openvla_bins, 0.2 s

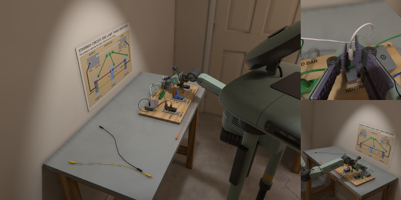R 97 -126 1587, -68 11 72, 62 -43 65, 14. Base. Camera 823, -2 -84 -54

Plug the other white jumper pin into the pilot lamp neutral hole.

133 128 123 128 128 128 29 128 128 128
